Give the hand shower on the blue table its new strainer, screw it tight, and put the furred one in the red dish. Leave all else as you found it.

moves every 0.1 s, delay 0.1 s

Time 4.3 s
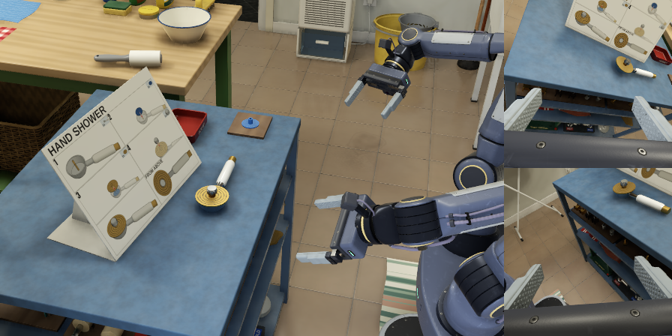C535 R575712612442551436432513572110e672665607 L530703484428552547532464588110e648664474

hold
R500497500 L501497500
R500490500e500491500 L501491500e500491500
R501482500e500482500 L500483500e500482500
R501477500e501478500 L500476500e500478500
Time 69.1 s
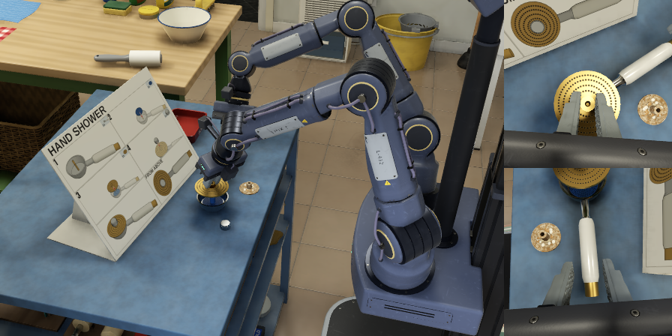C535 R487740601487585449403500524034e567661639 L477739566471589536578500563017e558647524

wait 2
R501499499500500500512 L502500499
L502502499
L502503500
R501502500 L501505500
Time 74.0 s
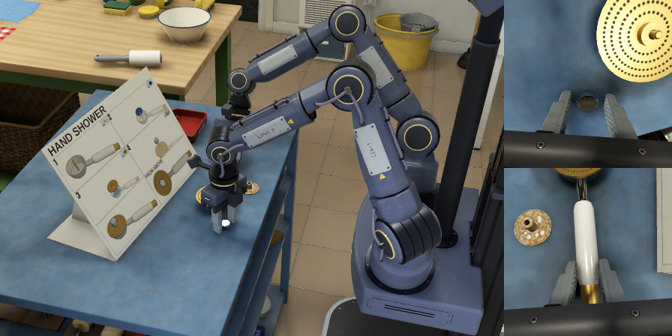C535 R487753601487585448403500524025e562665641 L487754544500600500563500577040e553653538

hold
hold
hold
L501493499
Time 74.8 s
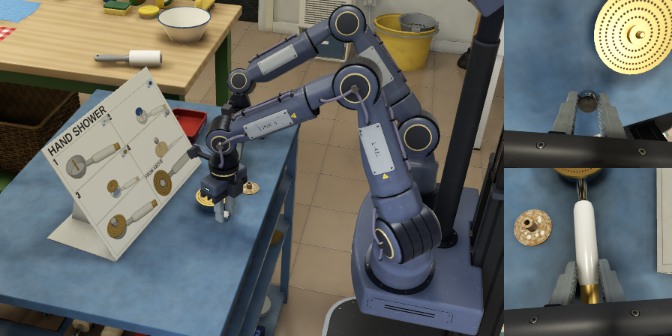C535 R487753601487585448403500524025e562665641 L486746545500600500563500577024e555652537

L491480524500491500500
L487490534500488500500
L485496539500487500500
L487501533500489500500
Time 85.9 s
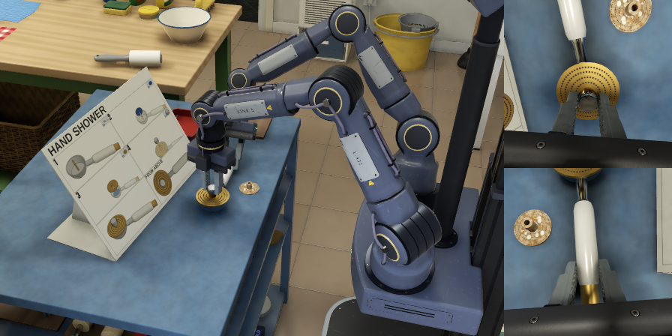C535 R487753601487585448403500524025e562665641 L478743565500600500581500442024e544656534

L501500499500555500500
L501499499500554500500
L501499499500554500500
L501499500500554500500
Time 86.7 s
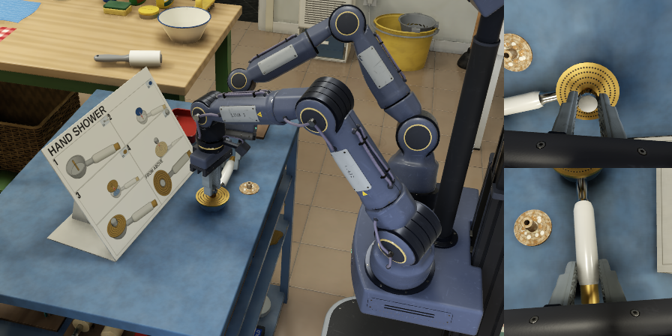C535 R487753601487585448403500524025e562665641 L478743565500600500438500421024e538657522

L501500500500555500500e493504493
L501500500500554500500
L501500500500555500500
L501500500500555500500
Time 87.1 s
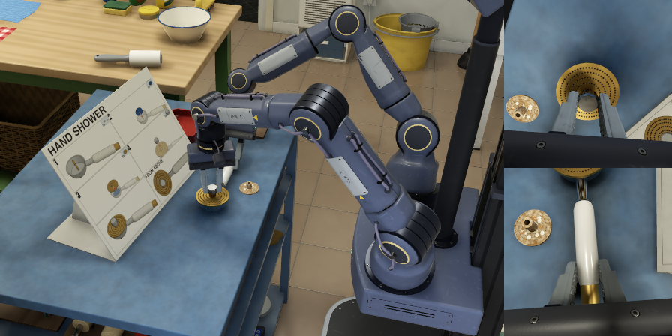C535 R487753601487585448403500524025e562665641 L478743565500600500400500491024e535658517

L501500500500554500500
L501500500500555500500
L501500500500554500500
L501500500500553500500
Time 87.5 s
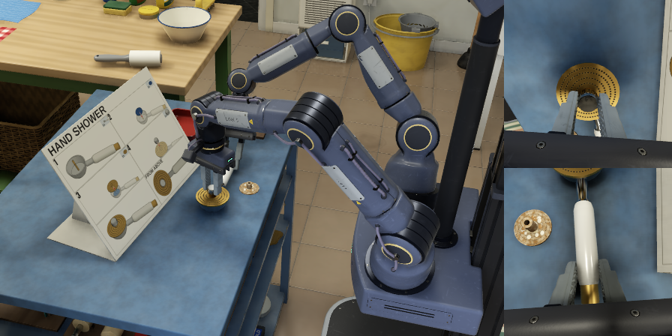C535 R487753601487585448403500524025e562665641 L478744565500600500425500567024e532661513

L501500500500555500500
L501500500500554500500
L501500499500554500500
L501500499500554500500
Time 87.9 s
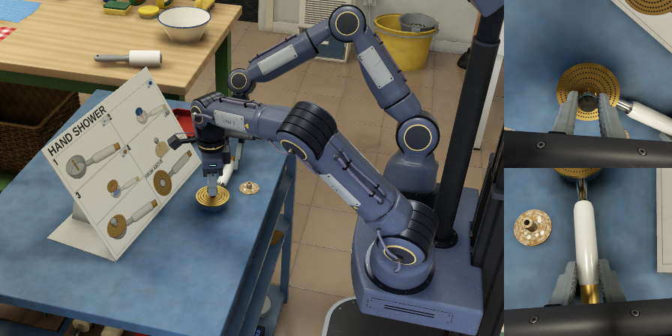C535 R487753601487585448403500524025e562665641 L478744565500600500496500600024e529663509

L501500499500551500500
L501500500500531500500
L501500500500512500500
hold
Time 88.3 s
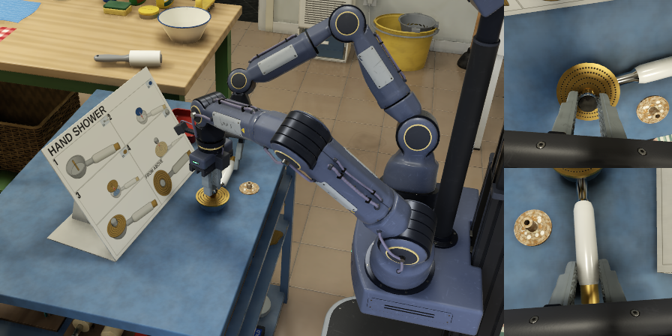C535 R487753601487585448403500524025e562665641 L478744565500600500559500580024e526666505

hold
L501500500500500500511
hold
hold
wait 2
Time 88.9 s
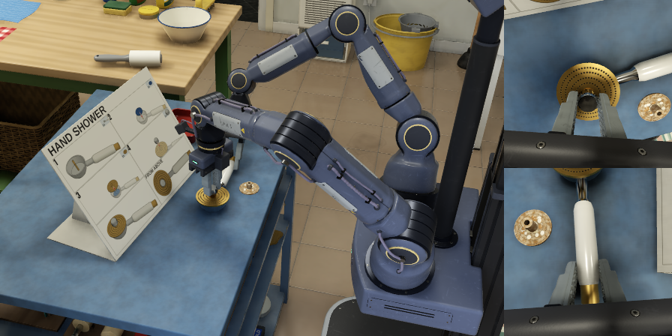C535 R487753601487585448403500524025e562665641 L478744565500600500561500579028e526666505

L500499499
L500499499500496500500
L501499499500477500500
L501499500500457500500
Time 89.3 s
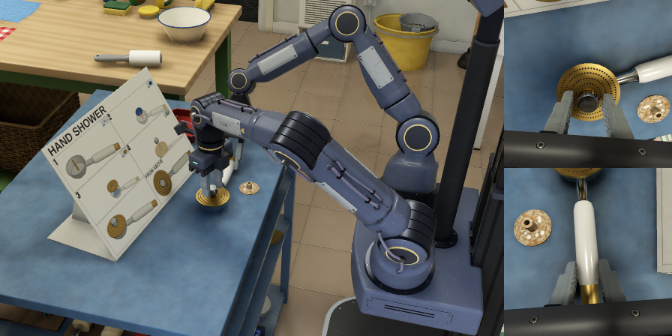C535 R487753601487585448403500524025e562665641 L478744565500600500555500583035e526666506

L501499500500449500500
L501499500500446500500
L501499500500446500500
L501499499500447500500
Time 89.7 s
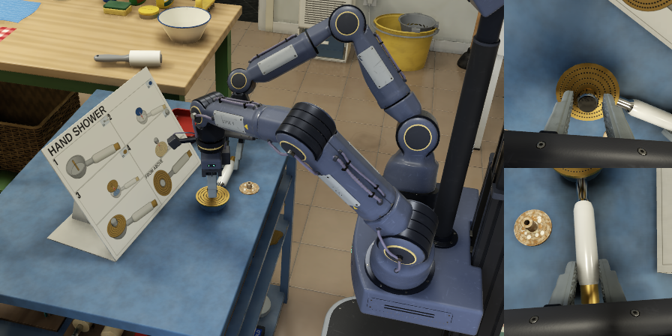C535 R487753601487585448403500524025e562665641 L478744565500600500482500598035e529663509

L501499499500446500500
L501499500500445500500
L501499500500446500500
L501499499500446500500
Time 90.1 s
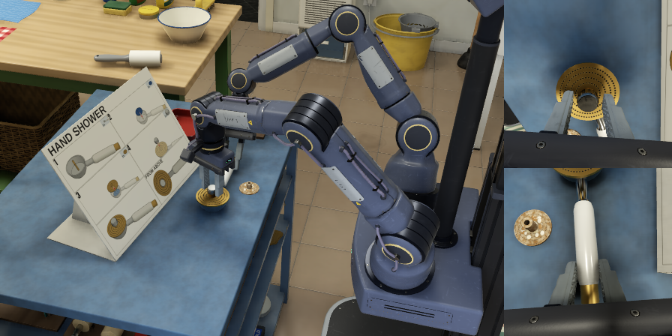C535 R487753601487585448403500524025e562665640 L478744565500600500416500555035e532661513

L501499499500446500500
L500499500500446500500
L500499500500446500500
L501500499500445500500
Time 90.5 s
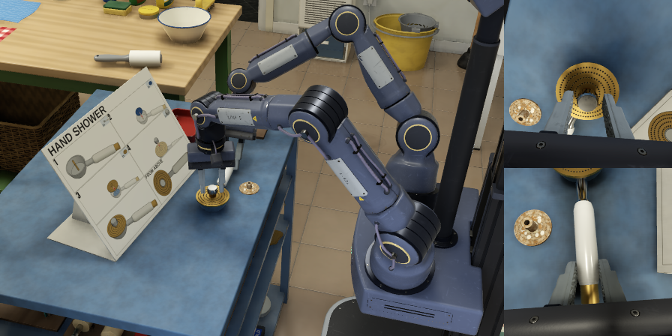C535 R487753601487585448403500524025e562665640 L478743565500600501403500476035e535659517

L501500499500447500500
L501500500500446500500e508498516
L501499500500446500500
L501499500500445500500
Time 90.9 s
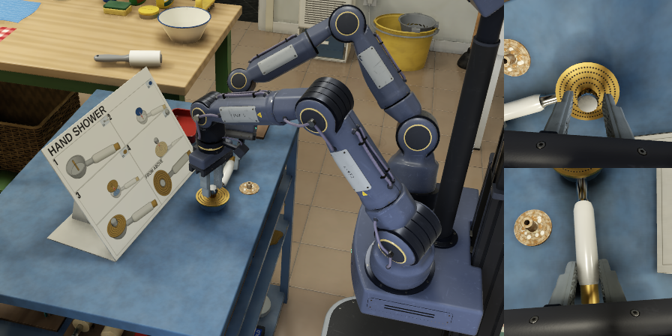C535 R487753601487585448403500524025e562665641 L478744565500600500449500414035e538657522

L501499499500445500500
L501499499500446500500
L501499499500446500500
L501500500500445500500
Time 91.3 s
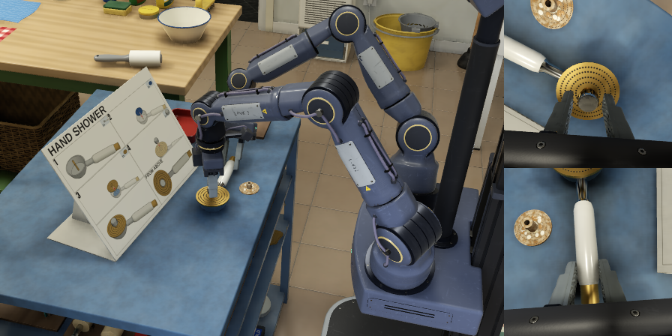C535 R487753601487585448403500524025e562665640 L478744565500600500527500404035e542656528

L501499500500445500500
L501499499500446500500
L501499499500445500500
L501500499500445500500
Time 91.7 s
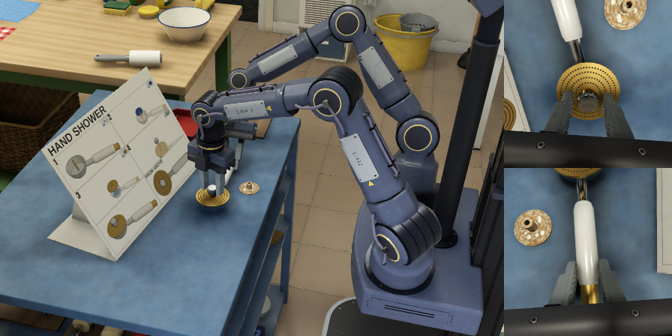C535 R487753601487585448403500524025e562665640 L478744565500600500589500454035e545656534

L500500500500446501500
L500499500500445501500
L501499499500445500500
L501499499500445500500
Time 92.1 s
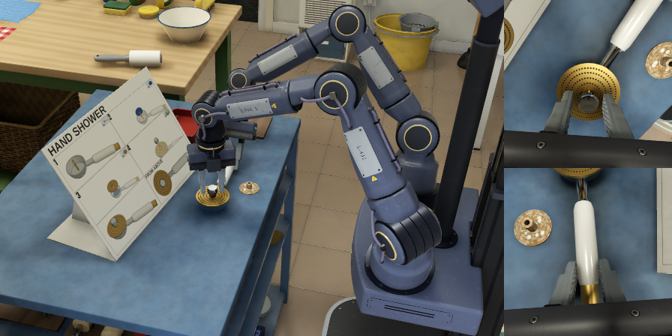C535 R487753601488585448403500523025e562665640 L478744565500600500594500533035e548657541

L501499499500445500500
L501499500500451500500e506507519
L501500499500469500500
L501500500500489501500
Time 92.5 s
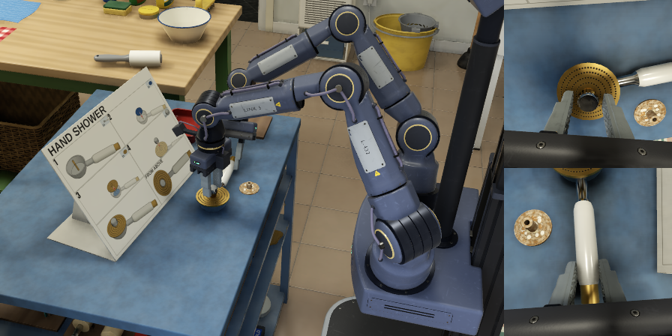C535 R487753601488585448403500523025e562665640 L478743565500600500546500589035e551660548

L501500499500498500500
L501499499500500500500
L500499499500500500465
hold
hold
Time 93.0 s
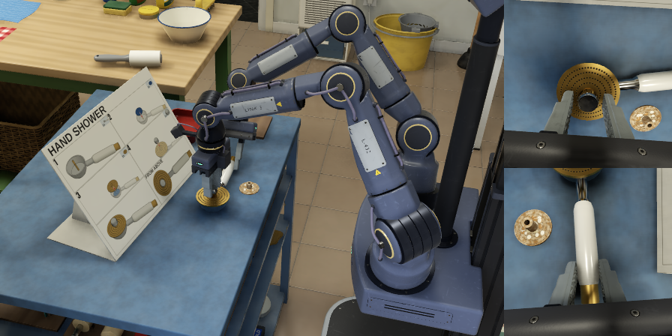C535 R487753601488585448403500523025e562665640 L478743565500600500542500591035e551660550

hold
hold
hold
L501500499500504500500
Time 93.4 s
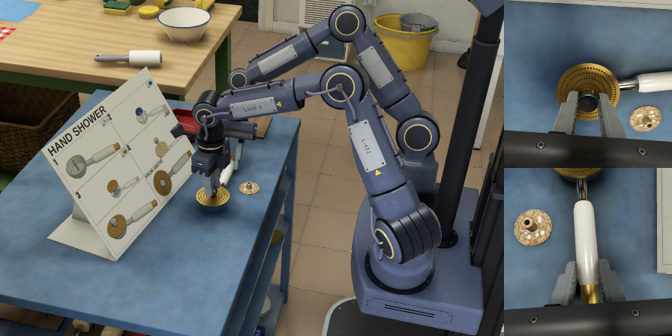C535 R487753601488585448403500523025e562665640 L478744565500600500542500591023e551660550

L501500499500523500500
L501500499500543500500
L501500499500552500500
L501500499500554500500
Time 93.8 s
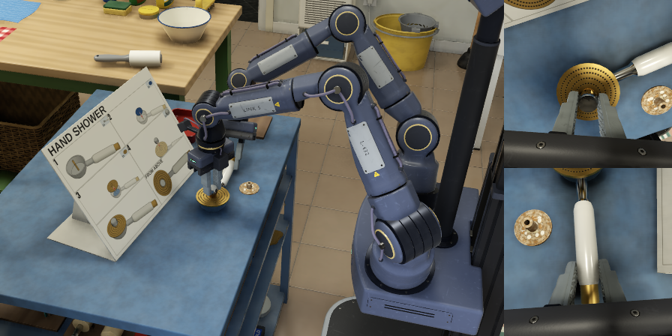C535 R487753601488585448403500523025e562665640 L478744565500600500576500564023e550659547

L501500499500554500500
L501500499500554500500
L501500499500554500500
L500500499500555500500
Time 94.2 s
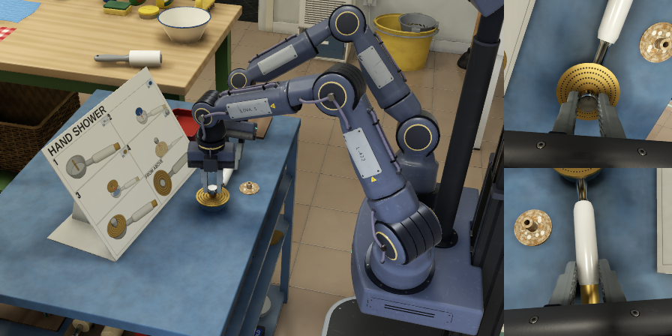C535 R487753601488585448403500523025e562665641 L478744565500600500599500489023e547657539

L500500499500554500500
L500500499500554500500
L500500499500554499500
L500500499500555499500
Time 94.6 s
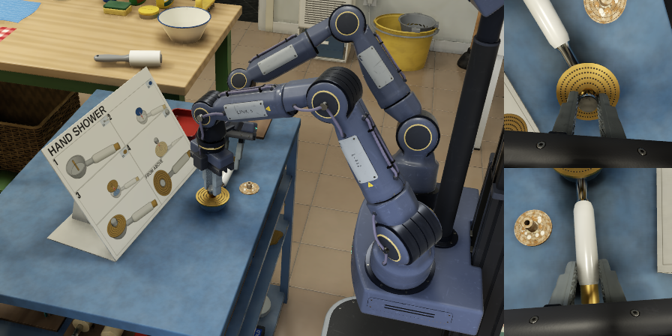C535 R487753601487585448403500524025e562665640 L478744565499600500561500421023e544656532

L500500499500554500500
L500500499500553500500
L500500500500554500500
L501500500500554500500
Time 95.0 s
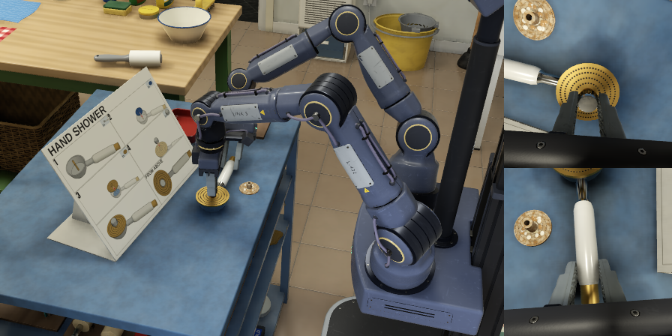C535 R487753601487585448403500524025e562665641 L478744565500600500484500401023e540656526

L501500500500554500500
L501500500500554500500
L501500500500554500500
L501500500500554500500e494504492
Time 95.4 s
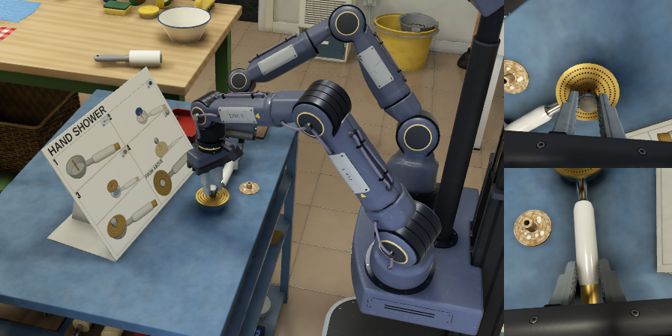C535 R487753601487585448403500524025e562665641 L478744565500600500417500444023e537658520

L501500500500554500500
L501500500500555500500
L501500500500555500500
L501500500500554500500
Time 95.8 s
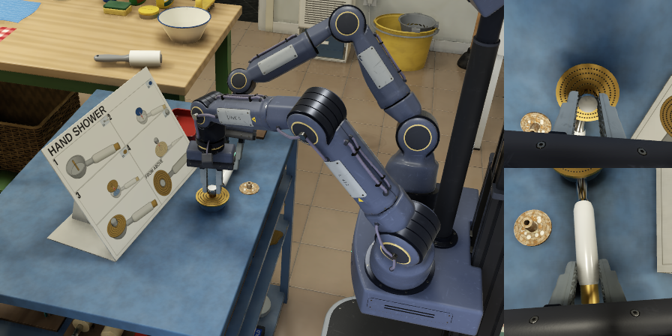C535 R487753601487585448403500524025e562665641 L478744565499600500402500522023e534659516

L501500500500554499500
L501500500500554499500
L502500500500554500500
L502500500500554500500
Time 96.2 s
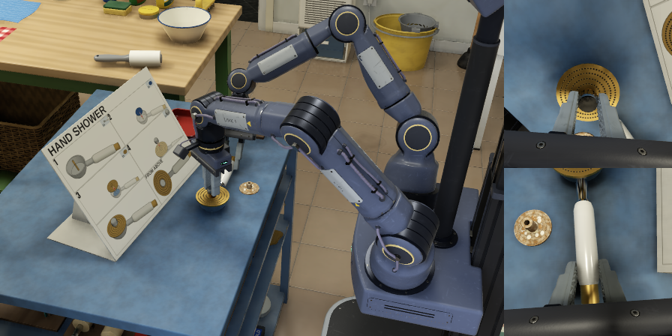C535 R487753601487585448403500524025e562665641 L478744565500600500447500585023e531661512

L501500500500555499500
L501500500500554499500
L501500500500555500500
L501500500500550500500
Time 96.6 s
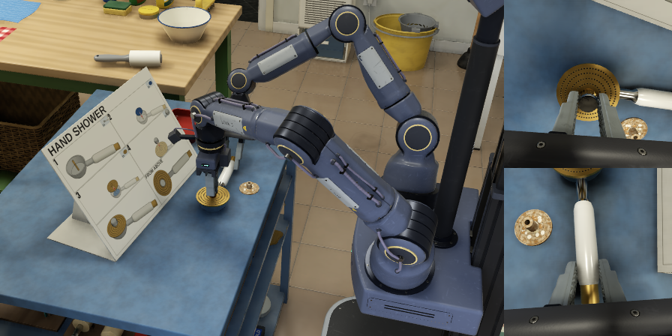C535 R487753601488585448403500523025e562665641 L478744565500600500527500596023e528664508

L501500499500531500500
hold
hold
L501500499500500500500
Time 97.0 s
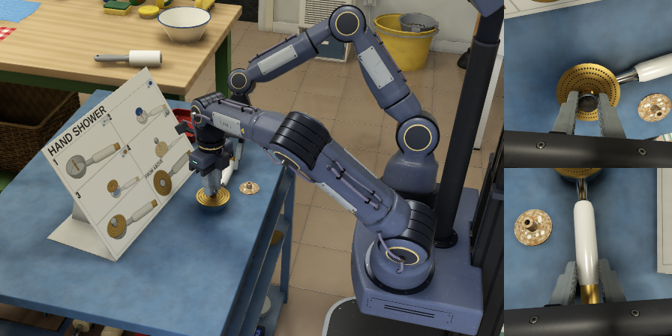C535 R487753601488585448403500523025e562665641 L478744565500600500561500579023e526666505

hold
L501500499500500500512
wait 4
L500499500
L500499500501496500500
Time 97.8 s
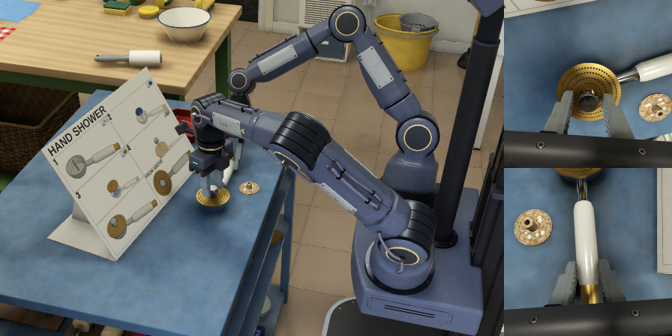C535 R487753601488585448403500523025e562665641 L478744565500600500561500579035e526666505

L501499500500477500500
L501499500500458500500
L501499500500449500500
L501499499500445500500
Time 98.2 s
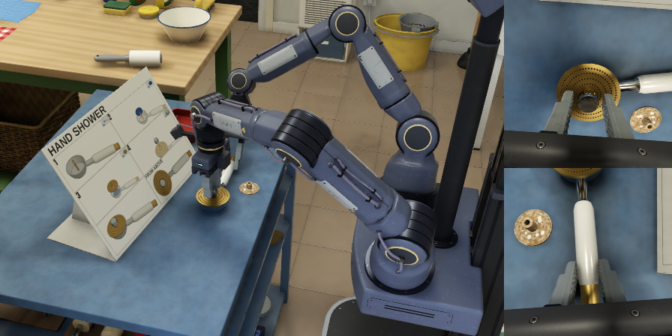C535 R487753601488585448403500523025e562665641 L478744565500600500533500595035e527665507

L501499500500446501500
L501499500500446500500
L501499500500446500500
L501499500500446500500
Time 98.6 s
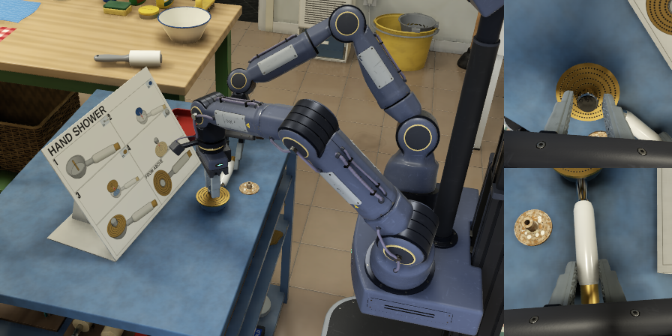C535 R487753601488585448403500523025e562665640 L478744565500600500453500588035e530662511

L501499499500445500500
L501499499500447500500
L501500499500446500500
L501500500500447500500
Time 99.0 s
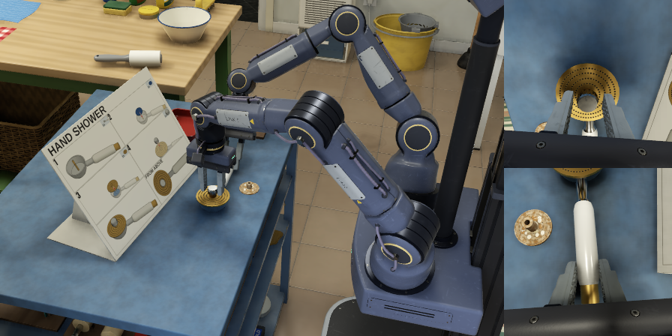C535 R487753601488585448403500523025e562665640 L478744565500600500404500526035e533660515

L501499500500445500500
L501499500500445500500
L501499499500445500500e508497516
L500500499500447500500
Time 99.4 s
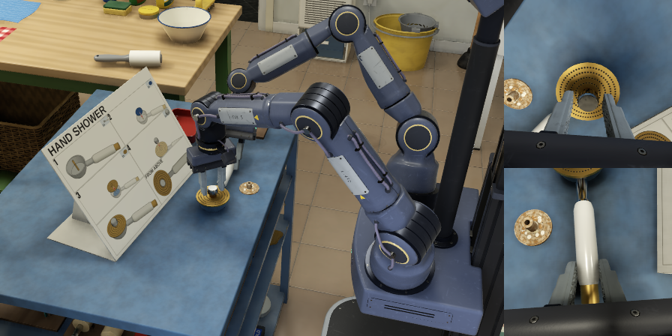C535 R487753601488585448403500523025e562665640 L478744565500600500415500448035e536658519

L500499500500447500500
L501499499500447500500
L501499499500445500500
L501500499500446500500
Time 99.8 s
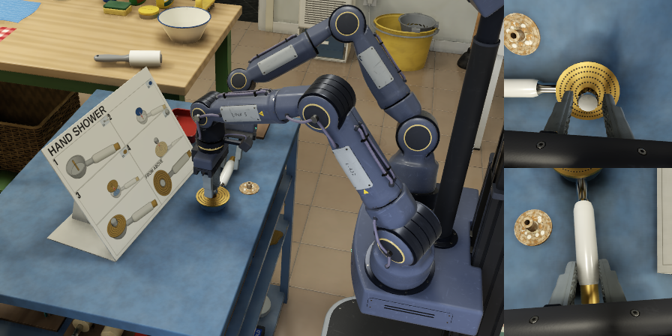C535 R487753601488585448403500523025e562665640 L478744565500600500478500402035e540657525

L501500500500445500500
L501499500500446500500
L501499500500447500500
L501499499500446500500
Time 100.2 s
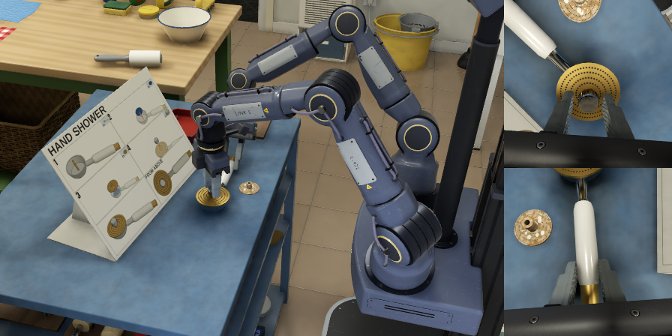C535 R487753601488585448403500523025e562665640 L478744565500600500556500417035e543656531

L501500499500445500500
L501499499500445500500
L501499500500446500500
L501499500500446501500
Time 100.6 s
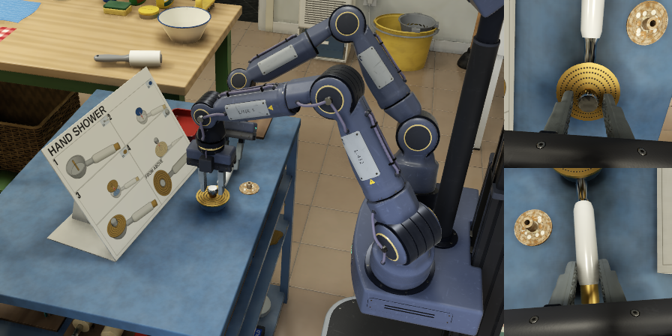C535 R487753601488585448403500523025e562665640 L478744565500600500599500483035e546657537

L501500499500447501500
L501500499500446500500
L500499499500445500500
L500499500500450500500
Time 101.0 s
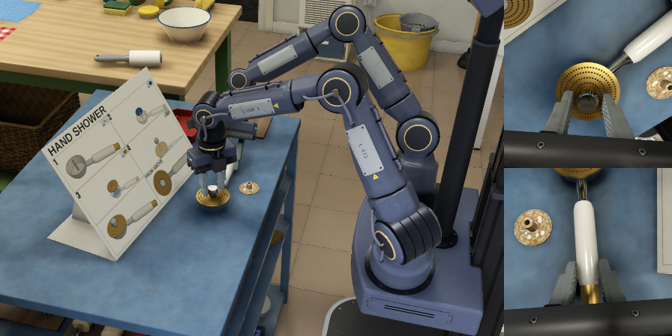C535 R487753601488585448403500523025e562665640 L478744565500600500580500560035e549658544

L501499500500468500500
L501499499500489500500
hold
hold
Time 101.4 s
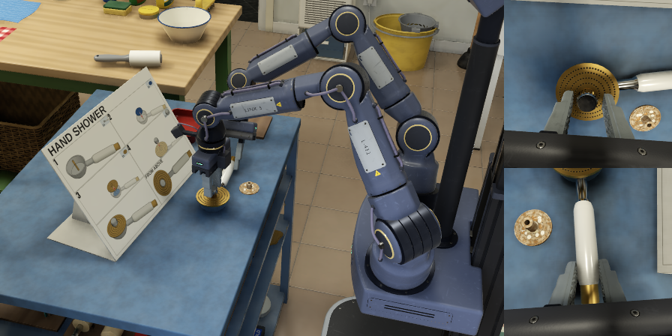C535 R487753601488585448403500523025e562665640 L478744565500600500542500591035e551660549

L501500500500500500465
hold
hold
hold
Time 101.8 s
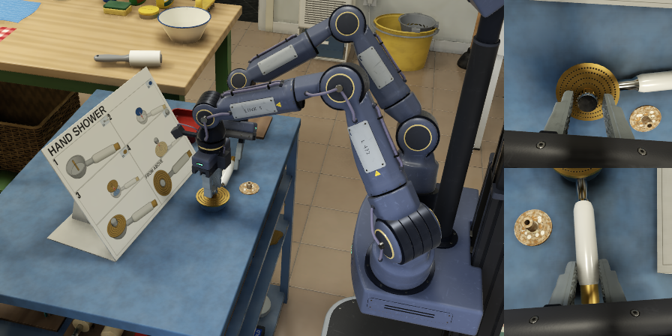C535 R487753601488585448403500523025e562665640 L478744565500600500542500591032e551660549

hold
hold
L501499499500504500500
L501499499500523500500
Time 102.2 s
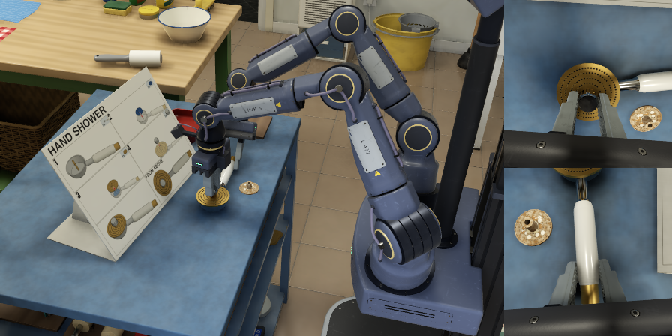C535 R487753601488585448403500523025e562665640 L478744565500600500543500590023e551660549

L501499499500543500500
L501499499500551500500e494496487
L501499499500553500500
L501499499500554500500
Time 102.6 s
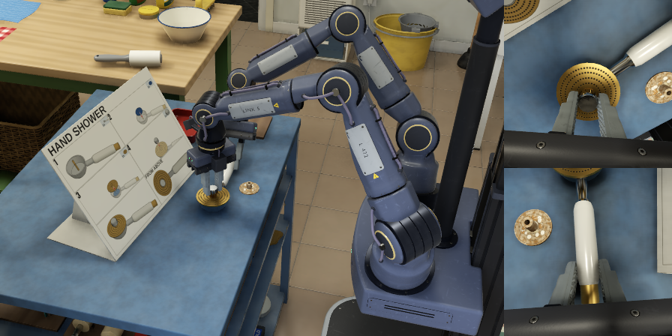C535 R487753601488585448403500523025e562665640 L478744565500600500588500548023e549658544

L501499499500553500500
L500499499500553500500
L500499499500553500500
L501499499501553500500
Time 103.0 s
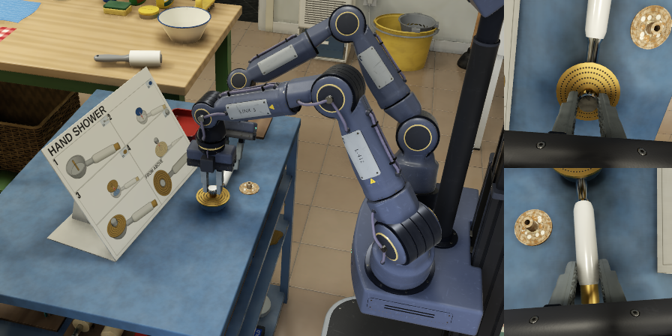C535 R487753601488585448403500523025e562665640 L478744565500600500596500471023e546657537

L501499500500554500500
L501499500500553500500
L501499500500554500500
L501499499500555499500
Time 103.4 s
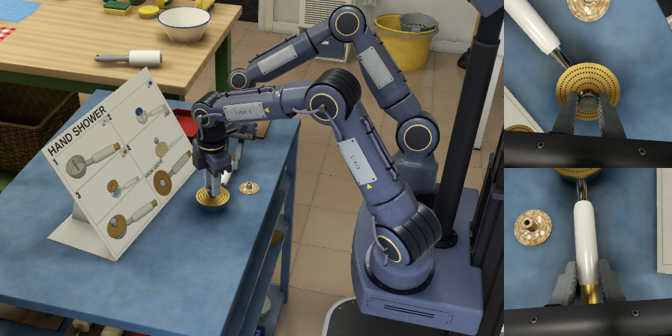C535 R487753601488585448403500523025e562665640 L478744565499600500545500411023e543656531

L501499499500553499500
L501499499500554500500
L501499499500554500500
L501499500500553500500
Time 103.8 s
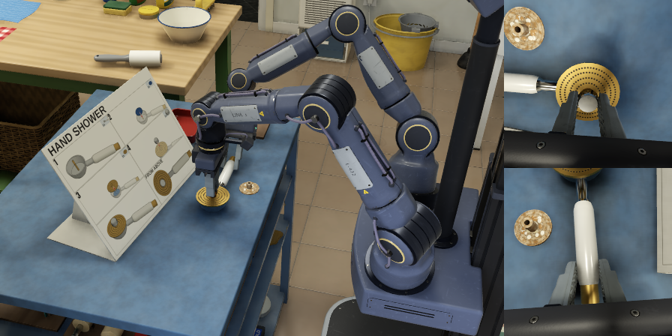C535 R487753601487585448403500523025e562665640 L478744565500600500468500405023e540657524

L501499500500555500500
L501499500500553500500
L501499500500553500500
L501499500500553500500
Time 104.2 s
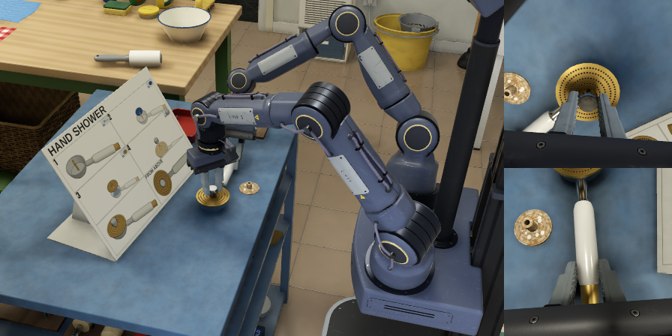C535 R487753601488585448403500523025e562665640 L478744565500600500410500457023e536658519

L501500500500554500500
L501500500500553500500
L501499499500554500500
L501499499500554500500e494504493
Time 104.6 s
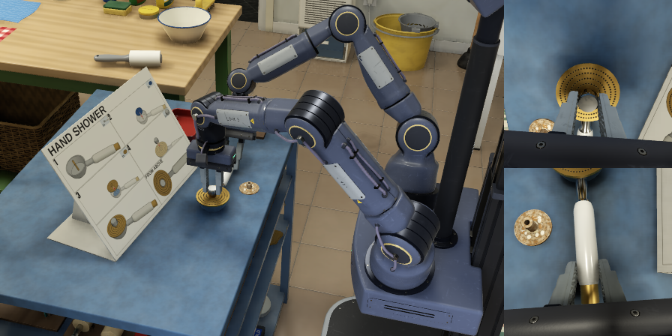C535 R487753601488585448403500523025e562665641 L478744565500600500407500536023e533660515

L501499500500554500500
L501500500500552500500
L501500500500553500500
L501499500500553500500
